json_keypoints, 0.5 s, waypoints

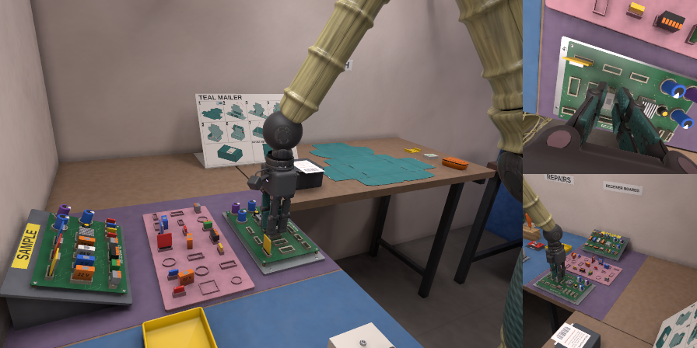R 590 -314 51, 0 -1 -100, 41 -91 1, 20. Base. Camera 650 370 448, -3 -93 -37, -100 1 6
{"arm": {"points": [589.9, -313.2, 170.9, 581.9, -295.7, 50.8, 598.4, -332.0, 51.1]}, "base": [0.0, 0.0, 0.000]}

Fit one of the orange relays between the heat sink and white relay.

{"arm": {"points": [631.5, -272.6, 210.1, 623.2, -255.4, 89.9, 641.4, -290.9, 90.2]}}
